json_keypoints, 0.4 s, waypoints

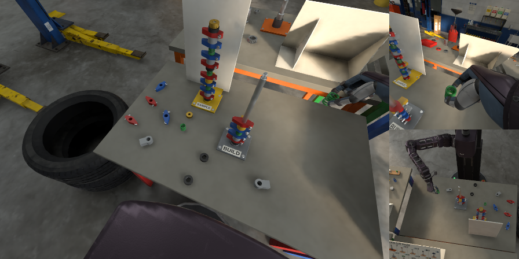R 514 -172 1030, -1 49 -87, 100 3 1, 10, tips 13 22 104, 13 51 105, 6 38 52, -8 36 47, -18 35 43. Base. Head 24 59. Camera 113 25 1340, 47 22 -85, 41 -91 0
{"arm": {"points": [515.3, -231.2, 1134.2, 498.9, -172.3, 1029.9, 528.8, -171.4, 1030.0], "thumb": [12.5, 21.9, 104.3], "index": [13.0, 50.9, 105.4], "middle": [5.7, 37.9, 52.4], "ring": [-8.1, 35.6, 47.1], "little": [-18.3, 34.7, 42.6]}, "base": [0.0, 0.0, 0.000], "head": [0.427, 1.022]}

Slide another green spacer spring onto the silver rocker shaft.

{"arm": {"points": [474.5, -90.2, 1211.6, 463.8, -30.6, 1107.5, 483.8, -30.2, 1107.6], "thumb": [15.4, 43.9, 96.6], "index": [17.0, 29.6, 96.5], "middle": [5.7, 38.0, 52.2], "ring": [-8.2, 34.8, 47.6], "little": [-18.1, 34.7, 42.6]}}
